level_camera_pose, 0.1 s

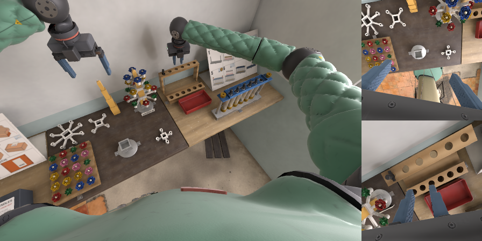R -15 577 742, -5 98 20, 97 0 24, 28. L -310 370 420, 0 100 0, 99 0 12, 110. Base. Camera 841, 0 85 52, 100 0 0
R496644436495598520597500524028 L422593355500600500599500512110 B500500500

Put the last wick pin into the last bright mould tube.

R483646438498598521599500511028
